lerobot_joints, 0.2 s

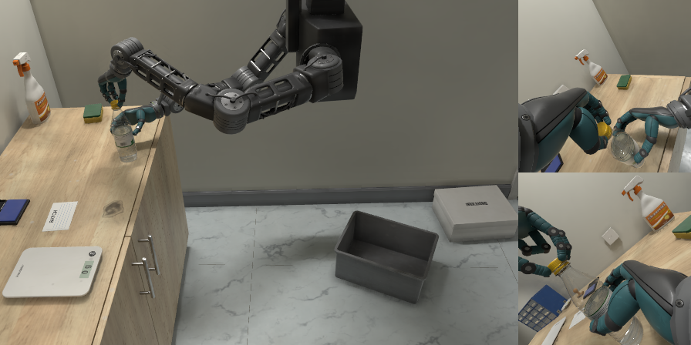R joints 37 -2 -38 73 13 -21 92, 693 140 902, 30 94 -17, 95 -30 0, 62, tips 16 7 125, 21 85 125, 4 84 125, -13 84 122. L joints 83 31 -62 72 76 -74 0, 690 141 1016, 0 0 -100, -80 60 0, 19, tips 4 -31 122, 24 -60 124, 6 -71 125, -10 -43 56. Torso joints 241. Base. Camera 340 1612 1804, -5 -79 -61, -100 9 -3
{"right_j1.pos": 36.7, "right_j2.pos": -1.8, "right_j3.pos": -38.2, "right_j4.pos": 72.7, "right_j5.pos": 13.3, "right_j6.pos": -21.0, "right_j7.pos": 91.8, "right_grip.pos": 64, "right_thumb_x.pos": 15.6, "right_thumb_y.pos": 7.3, "right_thumb_z.pos": 124.8, "right_index_x.pos": 20.5, "right_index_y.pos": 84.6, "right_index_z.pos": 125.4, "right_middle_x.pos": 4.1, "right_middle_y.pos": 83.8, "right_middle_z.pos": 125.3, "right_ring_x.pos": -12.6, "right_ring_y.pos": 83.9, "right_ring_z.pos": 121.6, "left_j1.pos": 83.2, "left_j2.pos": 30.9, "left_j3.pos": -62.4, "left_j4.pos": 71.8, "left_j5.pos": 76.3, "left_j6.pos": -73.6, "left_j7.pos": -0.3, "left_grip.pos": 20, "left_thumb_x.pos": 4.1, "left_thumb_y.pos": -31.3, "left_thumb_z.pos": 121.9, "left_index_x.pos": 23.7, "left_index_y.pos": -60.1, "left_index_z.pos": 123.7, "left_middle_x.pos": 6.3, "left_middle_y.pos": -71.3, "left_middle_z.pos": 125.1, "left_ring_x.pos": -10.2, "left_ring_y.pos": -43.3, "left_ring_z.pos": 56.0, "t1.pos": 240.7, "forward.pos": 0.0, "left.pos": 0.0, "turn_left.pos": 0.0}

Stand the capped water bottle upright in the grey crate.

{"right_j1.pos": 37.1, "right_j2.pos": -1.5, "right_j3.pos": -38.6, "right_j4.pos": 72.5, "right_j5.pos": 13.9, "right_j6.pos": -20.8, "right_j7.pos": 91.7, "right_grip.pos": 95, "right_thumb_x.pos": 15.6, "right_thumb_y.pos": -7.7, "right_thumb_z.pos": 123.8, "right_index_x.pos": 20.5, "right_index_y.pos": 101.6, "right_index_z.pos": 124.4, "right_middle_x.pos": 4.1, "right_middle_y.pos": 100.8, "right_middle_z.pos": 125.3, "right_ring_x.pos": -12.6, "right_ring_y.pos": 97.9, "right_ring_z.pos": 121.6, "left_j1.pos": 83.5, "left_j2.pos": 31.4, "left_j3.pos": -63.7, "left_j4.pos": 74.6, "left_j5.pos": 71.3, "left_j6.pos": -73.9, "left_j7.pos": 10.3, "left_grip.pos": 3, "left_thumb_x.pos": 10.1, "left_thumb_y.pos": -55.3, "left_thumb_z.pos": 113.8, "left_index_x.pos": 22.7, "left_index_y.pos": -58.1, "left_index_z.pos": 122.7, "left_middle_x.pos": 6.3, "left_middle_y.pos": -51.3, "left_middle_z.pos": 118.1, "left_ring_x.pos": -10.2, "left_ring_y.pos": -43.4, "left_ring_z.pos": 56.0, "t1.pos": 240.8, "forward.pos": 0.0, "left.pos": 0.0, "turn_left.pos": 0.0}
